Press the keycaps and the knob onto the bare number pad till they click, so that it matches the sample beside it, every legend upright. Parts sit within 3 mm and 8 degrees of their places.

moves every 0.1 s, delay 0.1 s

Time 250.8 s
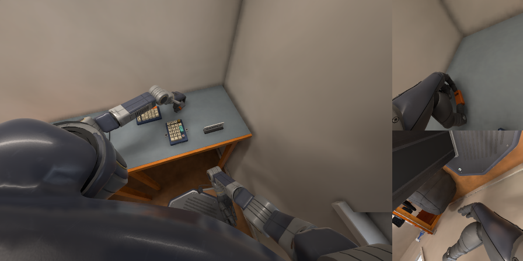C559 R543696237534473410512596476096t515488623i521606624m504606625r487607622l472604602e554629247 L477655382503600506456506410019t517478607i517431608m507456566r490459559l479459553e408599300

L507478445500475500500e503526471
L508483436500472501500e511530470
L508488432500471501500e519532472
L508495434499471500500e524531475
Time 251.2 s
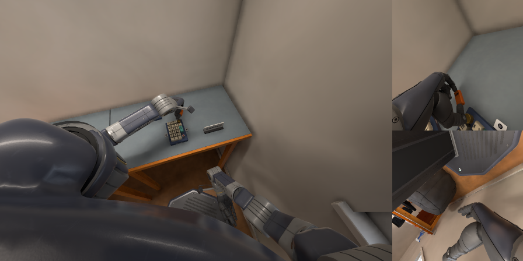C559 R543696237534473410512596476096t515488623i521606624m504606625r487607622l472604602e554629247 L480647359500600507491507401019t517478607i517431608m507456566r490459559l479459553e412612287

L507501440499472500500e526527480
L506509453499478501500
L504514468499486501500
L502511483499493501500
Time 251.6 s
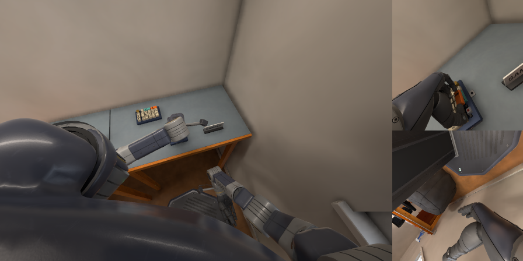C559 R542696237534473410512596476096t515488623i521606624m504606625r487607622l472604602e554629247 L482647338499600507525507403019t517478607i517431608m507456566r490459559l479459553e419619280

hold
L501501498
hold
hold
